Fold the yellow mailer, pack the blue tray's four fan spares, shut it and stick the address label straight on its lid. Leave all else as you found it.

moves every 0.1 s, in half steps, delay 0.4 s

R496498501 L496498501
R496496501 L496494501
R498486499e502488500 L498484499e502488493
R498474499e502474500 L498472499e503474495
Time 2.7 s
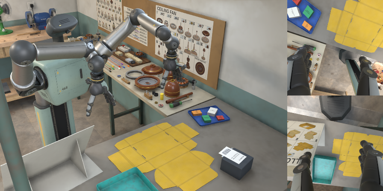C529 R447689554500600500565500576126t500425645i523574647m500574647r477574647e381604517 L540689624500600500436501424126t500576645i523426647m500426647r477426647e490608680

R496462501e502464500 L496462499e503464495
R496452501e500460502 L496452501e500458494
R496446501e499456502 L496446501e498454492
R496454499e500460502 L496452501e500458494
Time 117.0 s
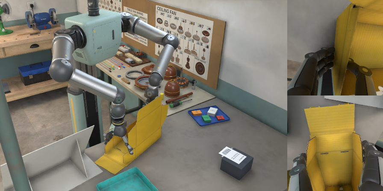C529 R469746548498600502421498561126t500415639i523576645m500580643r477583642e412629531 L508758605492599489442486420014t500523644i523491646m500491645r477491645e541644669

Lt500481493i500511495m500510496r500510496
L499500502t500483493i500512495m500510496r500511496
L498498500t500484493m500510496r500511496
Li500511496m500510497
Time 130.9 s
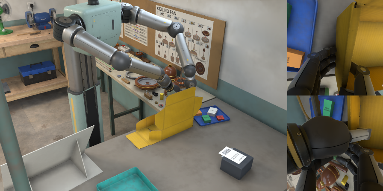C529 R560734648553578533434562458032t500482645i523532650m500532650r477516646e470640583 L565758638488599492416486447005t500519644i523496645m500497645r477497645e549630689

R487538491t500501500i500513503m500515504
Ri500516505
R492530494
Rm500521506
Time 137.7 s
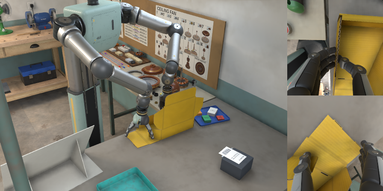C529 R496756589491600501401491511126t500424645i523574646m500574646r477574647e455637559 L536750637501600500552500415000t500511644i523495646m500496646r477496645e549634696

R554498509500518500500t500499499
R535498501500514498500
R512490497500506498500
R478466495500500500500t500498499 Lt500482491i500513494m500509496
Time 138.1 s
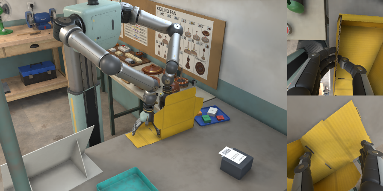C529 R508756594491600500400491500126t500425646i523574646m500574646r477574647e464638569 L536750637500600500552500415000t500511644i523495646m500496646r477496645e549634696

R452440500
R439422511500506498500t500498499
R427420531500516500500
R405436555500524502500t500499500
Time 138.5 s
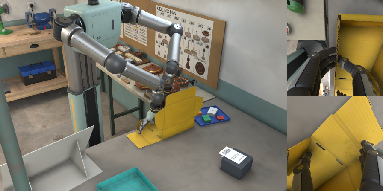C529 R514754595491600501401491508126t500425645i523574646m500574646r477574647e464637570 L537750637501600500552500415000t500511644i523495646m500496646r477497645e549634696

R385460575500526502500e467500467
R385482591500526500500t500501500e483520492
R399504598500526502500e499536513
R424532590500522502500t500501500
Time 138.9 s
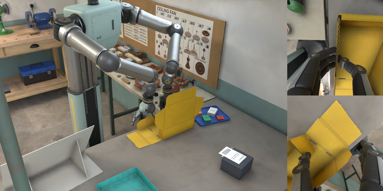C529 R499738599492600501402492516126t500424644i523574646m500574646r477574647e456629556 L537750637501600500552500415000t500511644i523495646m500496646r477497645e549634696

R452554564500514502500
R481568523
R506564482500502500500
R523540445
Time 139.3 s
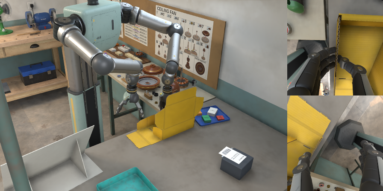C529 R476737619492600503407492535126t500425645i523574646m500574646r477574647e454636558 L537750637501600500552500415000t500511644i523495646m500496646r477497645e549634696

R538518429
R553502439
R562498461
R574496483t500499500
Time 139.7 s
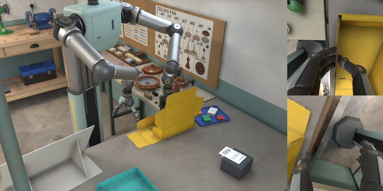C529 R474750621492600503408491539126t500424645i523574646m500574646r477574647e452643559 L537750637501600500552500415000t500511644i523495646m500496646r477497645e549634696

R574498506
R569498530t500498500
R557498547
R537498557t500498499 Li500514493m500508496
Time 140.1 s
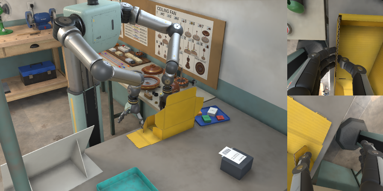C529 R484751610492600503408491539126t500426645i523574646m500574646r477574647e452641558 L537750637501600500552500415000t500511644i523495646m500496646r477497645e549634696

R519500551e530502544
R507500529
hold
hold
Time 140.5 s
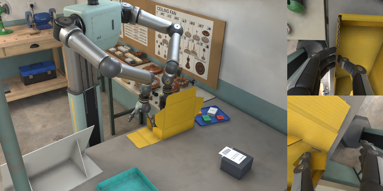C529 R500751616492600503408491539126t500424645i523574646m500574646r477574647e463642571 L537750637501600500552500415000t500511644i523495646m500496646r477497645e549634696

hold
R498498500t500501500
Rt500501501
R497498503t500501501
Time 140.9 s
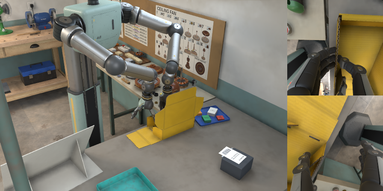C529 R502751622492600503408492539126t500423644i523574646m500574646r477574647e465641574 L537750637501600500552500415000t500511644i523495646m500496646r477497645e549634696

Rt500501501
Rt500502501
hold
hold
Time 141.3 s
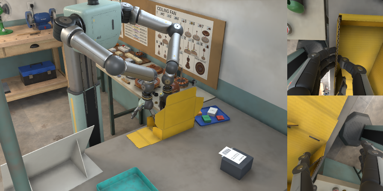C529 R502751622492600503408492539126t500423644i523574646m500574646r477574647e465641574 L537750637501600500552500415000t500511644i523495646m500496646r477497645e549634696

R486464493
R471430483t500502500
R455424468499496496500 L497504503500500500500
R438442458498492492500t500501500
R411468448495488487500t500499500 L497500503
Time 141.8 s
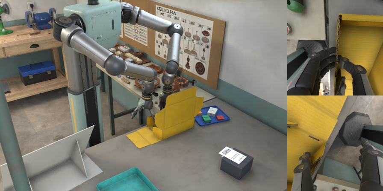C529 R502751622492600503408492539126t500424645i523574646m500574646r477574647e465641574 L537750637501600500552500415000t500511644i523495646m500496646r477497645e549634696

R384494441493486481500 L499496502
R368516443492486477500 L500492502497500505500
R368528451494488477500e381512429 L500488502494500508500
R388536467494490477500e381522448 L503488503494502510500m500507497
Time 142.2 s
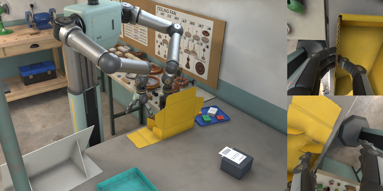C529 R491736614497600501407497535126t500426645i523574646m500574646r477574647e455632556 L537750637500600500553500415000t500511644i523496646m500496646r477497645e549634696

R410544480495492479500e379530461 L505488505494502510500
R431550487495494481500e380532475 L505490505494500508500
R455552493496496483500e392536488 L503492503496500507500
R470554497496500483500e414540501 L503494503495500505500
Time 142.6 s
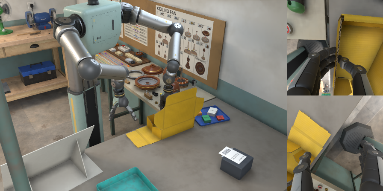C529 R464740602514599496404515526126t500424645i523574646m500574646r477574647e429635540 L537749638496600498553500415000t500511644i523496646m500496646r477496646e550633700

R484536496497500486500e450526505 L500496502497500503500r500511494
R495514497
hold
hold
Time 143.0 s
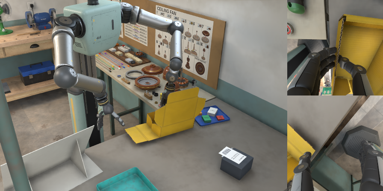C529 R451751599528596493406528521126t500424645i523574646m500574646r477574647e407643537 L538747638490599494552500415000t500511644i523496646m500496646r477495646e551632703

hold
L499498502
hold
R499500502
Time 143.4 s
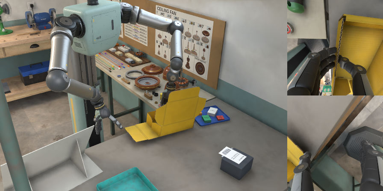C529 R450755599532595492408533521126t500424645i523574646m500574646r477574647e404645538 L538747638490599494552500415000t500511644i523496646m500496646r477495646e551632704

L499500502
hold
hold
hold
R504530501498500490500e490524511
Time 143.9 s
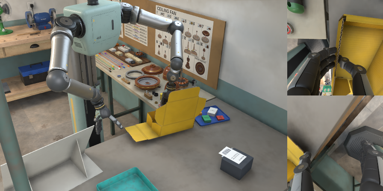C529 R450755599532594493408533521126t500424645i523574646m500574646r477574647e404645538 L538747639490599494552500415000t500511644i523497646m500496646r477495646e551632704

R508558500496500483500e486550524
R517558494494500477500e483558531 L499498502
R537546491493500473500e482558534
R549530492494500475500e481550532
R556512494495500481500e482538525
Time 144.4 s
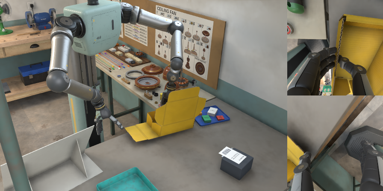C529 R451759599536593492409537521126t500424645i523574646m500574646r477574647e403650540 L538747639490599494552500415000t500511644i523497646m500496646r477495646e551632704

R548494496497500486500e477522516 L498502500501500498500
R529476499498500490500e473508507 L493506498506500490500
R516460504e471498499 L488510495507500486500
R513450509e480492493 L486512493507500486500
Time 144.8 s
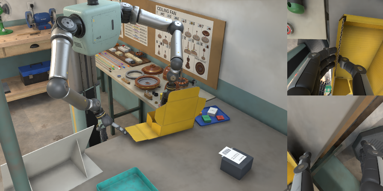C529 R460768597551585488417553519126t500424645i523574646m500574646r477574647e399661547 L538747639490599494552500415000t500511644i523497646m500496646r477495646e551632704

R518446512 L491512498506500490500
R524446514t500499499 L496512501
R519460512 L500510502
R508484508 L501506504
